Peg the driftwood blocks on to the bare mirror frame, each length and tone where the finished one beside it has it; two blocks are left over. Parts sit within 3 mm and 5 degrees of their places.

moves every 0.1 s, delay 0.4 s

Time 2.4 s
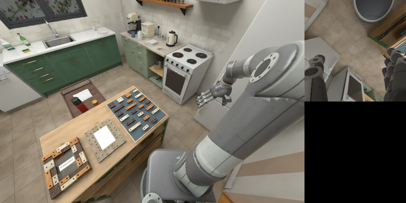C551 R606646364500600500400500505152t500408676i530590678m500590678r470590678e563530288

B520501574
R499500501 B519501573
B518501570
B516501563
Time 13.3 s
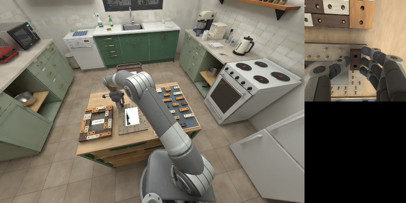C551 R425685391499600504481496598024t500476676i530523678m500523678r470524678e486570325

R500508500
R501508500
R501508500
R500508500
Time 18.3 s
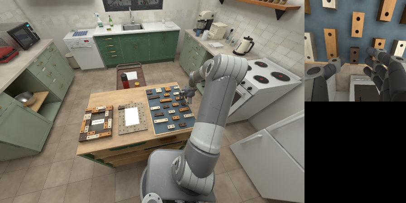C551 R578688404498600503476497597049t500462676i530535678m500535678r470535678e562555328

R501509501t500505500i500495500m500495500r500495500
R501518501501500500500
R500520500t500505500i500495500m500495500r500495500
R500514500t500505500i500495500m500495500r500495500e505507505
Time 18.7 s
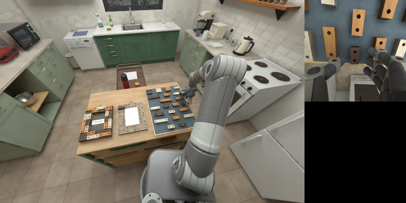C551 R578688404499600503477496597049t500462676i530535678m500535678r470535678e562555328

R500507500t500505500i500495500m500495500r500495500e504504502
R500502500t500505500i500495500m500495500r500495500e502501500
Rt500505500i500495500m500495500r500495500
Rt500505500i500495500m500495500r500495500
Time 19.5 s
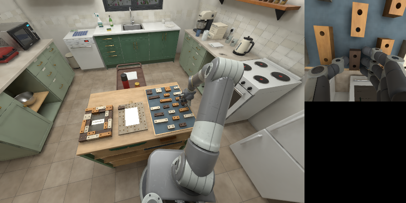C551 R578696404499600504477496597027t500473676i530524678m500524678r470524678e564559331

R500499500t500507497i500498499m500498499r500498499
R500494500t500509497i500497499m500497499r500497499
R499487500i500496499m500496499r500496499
R496478500
R489474499
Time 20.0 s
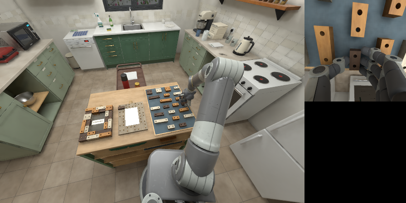C551 R578696404499600504477496597025t500474676i530523678m500523678r470522678e564559331

R472479498t500507498
R454488497499501500500
R445494497
R445497496
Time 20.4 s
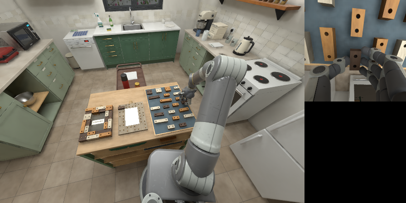C551 R576687404499600505477495597024t500475676i530523678m500523678r470522678e562554327

R446499496
R446499497
R445500497
R445500496500501500500
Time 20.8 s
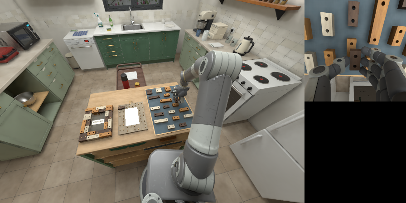C551 R554684403499600504478496597024t500475676i530523678m500523678r470522678e551550326

R445500496
R445500496
R445500496
R446500497
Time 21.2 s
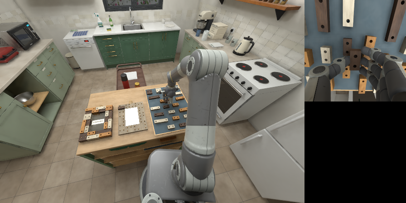C551 R530684401500600504478496598024t500475676i530523678m500523678r470522678e539549325

R446500497
R445500497
R445500496
R446501496500501501500
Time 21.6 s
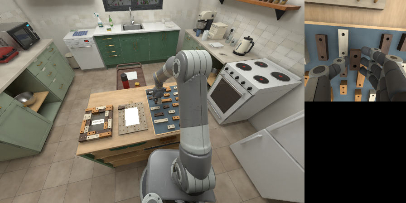C551 R506684400500600504479496598024t500475676i530523678m500523678r470522678e528550326

R446501496
R447502497
R451503497501500500500
R459505497
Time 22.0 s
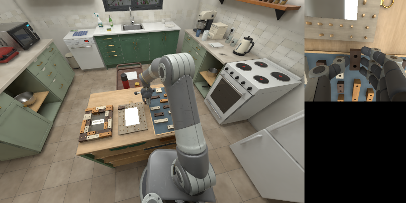C551 R482684398499600504479496598024t500475676i530523678m500523678r470522678e516553326

R471507498
R482509499
R491506500
hold
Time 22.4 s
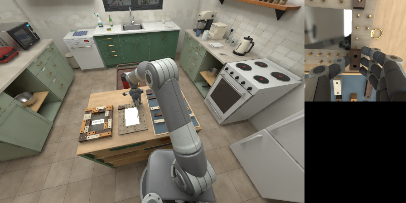C551 R460685397500600504480496598024t500475676i530523678m500523678r470522678e505559327

hold
hold
R501501500
R500503499
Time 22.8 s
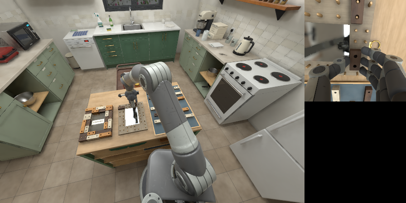C551 R455688397500600504480496598024t500475676i530523678m500523678r470522678e501562327

R500505499
R500507499
R501507500
R501507500
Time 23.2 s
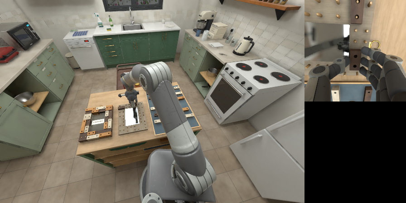C551 R455689397499600504480495598024t500475676i530523678m500523678r470522678e501562328

R501507500
R500506500
R500504500
hold
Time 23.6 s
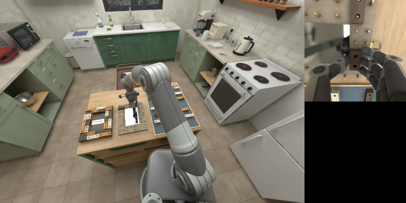C551 R455692396499600504480496598024t500475676i530523678m500523678r470522678e501563329

hold
R500499500t500505499
R500498500t500502500i500499500m500499500r500499500
Rt500499500i500501500m500501500r500501500
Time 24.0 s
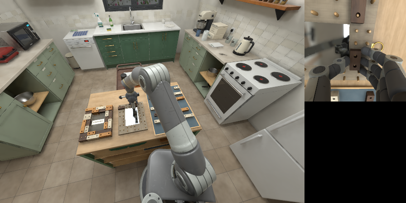C551 R455694396499600504480496598024t500475676i530523678m500523678r470522678e500564329

R501497500t500498500i500503500m500503500r500503500
R501493500t500497500i500504500m500504500r500504500
R502488500t500496500i500505500m500505500r500505500
R508482499t500490500i500510500m500511500r500511500
R518480499i500509500m500509500
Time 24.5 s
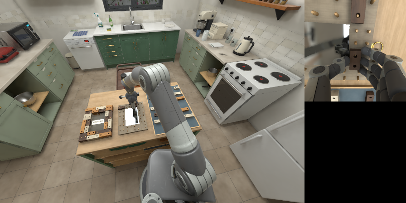C551 R455693396499600504480496598027t500473676i530524678m500524678r470524678e501564329

R535484500500501500500
R549492499
R555496499t500498500
R555498498499500500500
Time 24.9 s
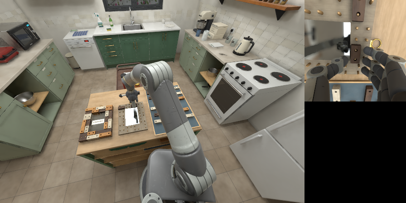C551 R459686396499600505480495598043t500466676i530533678m500533678r470533678e504559326

R555499498
R556500499
R556500499
R555500498
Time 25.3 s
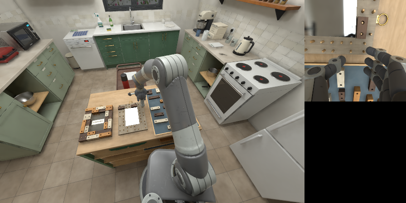C551 R482683396499600505480495598049t500463676i530535678m500535678r470536678e516551324

R555501498
R554503499
R549504499499501500500
R541505499
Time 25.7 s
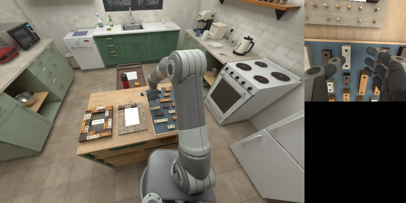C551 R506683395499600504480496598049t500463676i530535678m500535678r470536678e528547323

R529508499
R518510499
R508507500
R503503500
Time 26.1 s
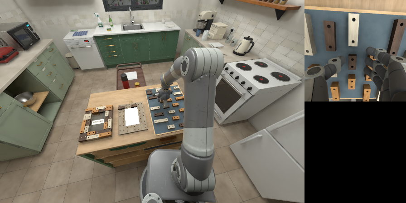C551 R528685394498600504481496598049t500463676i530535678m500535678r470536678e538546322

hold
hold
R499510501500500499500t500505500i500495500m500495500r500495500
R499519502t500506500
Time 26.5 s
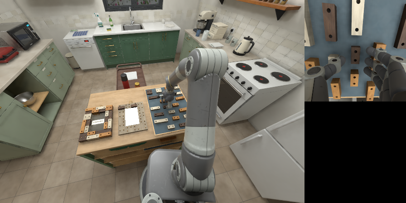C551 R533688394499600503481496598049t500463676i530535678m500535678r470536678e540547324

R500519501i500494500m500494500r500495500
R500514500t500506500i500495500m500494500r500495500
R500507499t500506500i500495500m500494500r500495500
Rt500506500i500495500m500494500r500495500
R500500500500499500500t500506500i500495500m500494500r500495500
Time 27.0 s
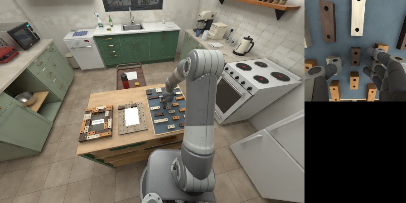C551 R533693394500600503481497598041t500466676i530532678m500531678r470532678e540550327

Rt500506500i500495500m500494500r500495500
Rt500506500i500495500m500494500r500495500
Rt500500499i500494500m500499500r500495500
Rt500503499i500499500m500498499r500499500
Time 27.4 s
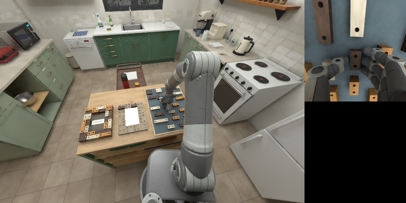C551 R533696394500600503481497598029t500473676i530526678m500525678r470526678e540552328

Rt500506498i500498499m500496499r500498499
R500499500t500511496i500498498m500495498r500498498
R500494500i500497498r500497498
R499487500500499500500t500510497i500496499r500496499
R496478499500494500500m500494498
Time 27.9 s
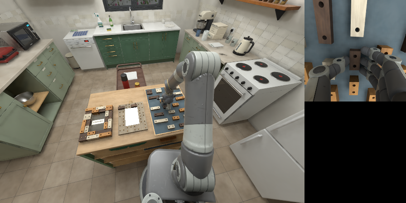C551 R533696394500600503480497598025t500474676i530522679m500522679r470523679e540551329

R490473497500488500500i500495499
R477479493500485500500
R464489490500483500500
R458495488500482500500
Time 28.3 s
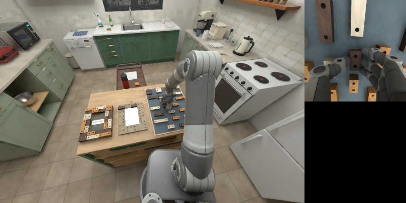C551 R532692394500600503478497598023t500476676i530523678m500523678r470523678e540549325

R457498487499483500500
R458499487499483500500
R458499488500482500500
R457499488500482500500
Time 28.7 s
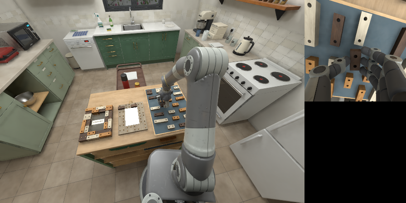C551 R520684391499600504456496590023t500476676i530523678m500523678r470523678e537545321

R457499488500483500500
R458500488500483501500
R458500488500483501500
R458500487500482500500
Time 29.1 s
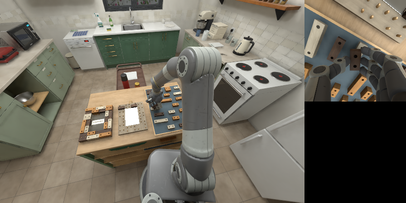C551 R502684385498600503433497574023t500476676i530523678m500523678r470523678e530545320

R458500487500482500500
R458500488500483500500
R457501488500483501500
R458501487500483501500
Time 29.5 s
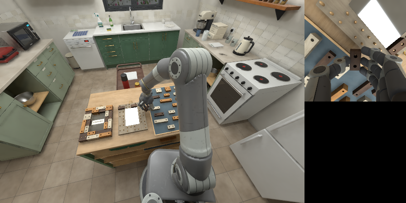C551 R483684380497600502416497554023t500476676i530523678m500523678r470523678e524546321

R458500487500483500500
R458501488500482500500
R458502488500482500500
R460504488500483501500
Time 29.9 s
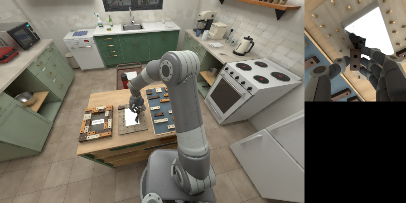C551 R464684375497600501405496530023t500476676i530523678m500523678r470523678e517549322

R462505489500483501500
R471507491500484500500
R482509494500487500500
R491505497500493501500
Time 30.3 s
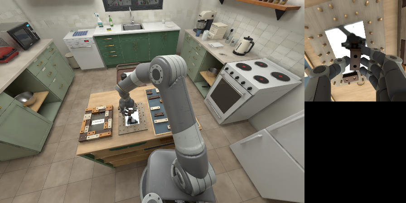C551 R445685369497600500400497503023t500476676i530523678m500523678r470523678e508554324

R498501500500498501500
hold
R501500500
hold
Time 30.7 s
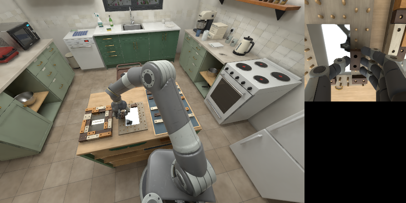C551 R434688366497600499402497481023t500476676i530523678m500523678r470523678e504559326

R502502499500500501500
R504504498501500502500
R503504498
R501503499
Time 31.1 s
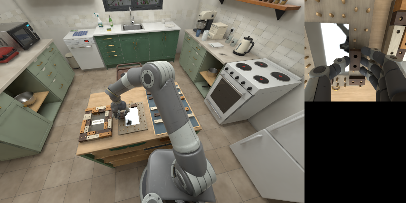C551 R434688366496600499402496481023t500476676i530523678m500523678r470523678e504559326

R500505499
R500507500
R500508500
R500508500
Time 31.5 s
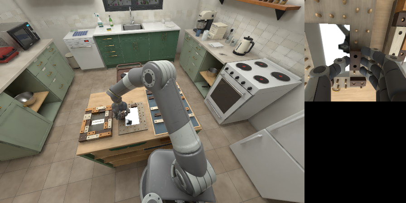C551 R435690365495600500402495481023t500476676i530523678m500523678r470523678e504558326

R500505500
hold
hold
Rt500504499i500497499m500497499r500498499
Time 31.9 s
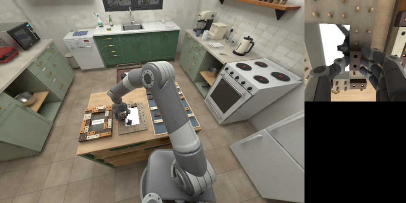C551 R435693365495600500402495481023t500476676i530523678m500523678r470523678e503560327

R500499500t500499500i500499500m500499500r500499500
Rt500498500i500502500m500502500r500502500
R501498500t500497500i500503500m500503500r500503500
R501493500t500497500i500505500m500504500r500505500
R502487499500501500500t500493500i500508500m500508500r500508500
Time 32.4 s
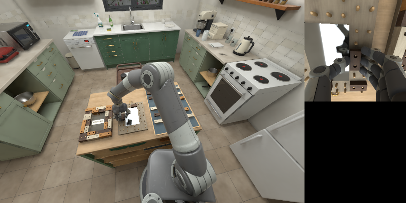C551 R435693365495600500402495481024t500475676i530523678m500523679r470523678e503560327

R508482498500506500500t500490500i500511500m500510500r500510500
R517480498500512500500i500508500
R532484496500515500500
R545491494499515500500
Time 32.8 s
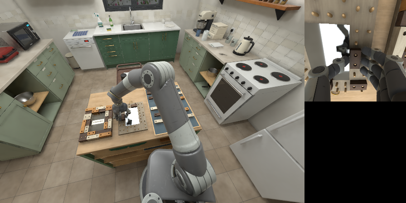C551 R435691365495600500402495481030t500472676i530526678m500526679r470527678e504558326

R551496493499516499500
R552498494499516499500
R551499493500515499500
R551500493500515500500
